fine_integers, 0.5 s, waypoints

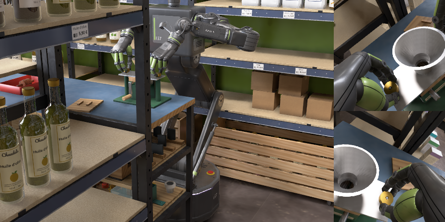R 504 33 137, 2 19 -98, 100 -9 0, 19, tips 15 30 124, 25 64 126, 5 64 125, -10 43 56, -22 42 51. L 505 192 136, -5 -19 -98, -97 23 1, 17, tips 16 -30 124, 24 -62 124, 5 -64 125, -10 -42 56, -22 -42 51. Base. Camera 2108 1171 607, -82 -48 -32, -50 86 -1
50426,3280,13673,-22196,-20221,-2190,1864,1512,3042,12404,2472,6431,12564,518,6380,12521,-1014,4252,5593,-2189,4160,5095,50451,19239,13564,18450,-23315,1778,1748,1603,-3018,12405,2383,-6160,12421,540,-6371,12479,-1029,-4217,5611,-2198,-4174,5099,0,0,0

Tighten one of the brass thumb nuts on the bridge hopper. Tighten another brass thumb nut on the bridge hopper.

50391,3333,13757,-25375,-16487,-2482,351,2152,5964,11184,2102,4633,11958,513,4896,11921,-1056,4215,5631,-2149,4159,5097,50618,19231,13619,14374,-25812,1464,262,1423,-5921,11202,2216,-5152,12042,532,-5077,11878,-1027,-4310,5516,-2150,-4149,5109,10,9,-3
